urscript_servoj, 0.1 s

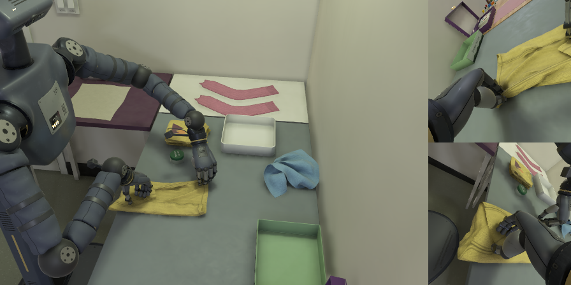R joints 33 27 -77 121 33 -68 12, 305 34 21, -2 -8 -100, 31 95 -8, 32, tips 15 23 124, 21 70 125, 4 70 126, -12 71 122, -27 73 110. L joints 44 45 -65 91 80 -45 -34, 522 145 17, 2 -5 -100, -42 91 -5, 0, tips 15 -37 126, 20 -53 126, 4 -50 127, -12 -47 122, -28 -49 109. Torso joints 738. Base. Camera 688 -962 1042, -8 79 -60, 99 11 1
servoj([0.5813, 0.4774, -1.3432, 2.1050, 0.5702, -1.1787, 0.2048]) # right
rq_move(170) # right
set_thumb([0.015, 0.023, 0.124]) # right
set_index([0.021, 0.070, 0.125]) # right
set_middle([0.004, 0.070, 0.126]) # right
set_ring([-0.012, 0.071, 0.122]) # right
set_little([-0.027, 0.073, 0.110]) # right
servoj([0.7665, 0.7795, -1.1349, 1.5837, 1.3940, -0.7889, -0.5917]) # left
rq_move(255) # left
set_thumb([0.015, -0.037, 0.126]) # left
set_index([0.020, -0.053, 0.126]) # left
set_middle([0.004, -0.050, 0.127]) # left
set_ring([-0.012, -0.047, 0.122]) # left
set_little([-0.028, -0.049, 0.109]) # left
set_torso([0.738])
set_base([0.000, 0.000, 0.0000])

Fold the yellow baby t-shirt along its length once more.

servoj([0.5829, 0.4748, -1.3442, 2.0963, 0.5746, -1.1787, 0.2016]) # right
rq_move(166) # right
set_index([0.021, 0.072, 0.126]) # right
set_middle([0.004, 0.072, 0.126]) # right
set_little([-0.028, 0.073, 0.110]) # right
servoj([0.7678, 0.7724, -1.1359, 1.5766, 1.3932, -0.7900, -0.5918]) # left
set_thumb([0.017, -0.061, 0.117]) # left
set_index([0.020, -0.042, 0.122]) # left
set_middle([0.005, -0.042, 0.123]) # left
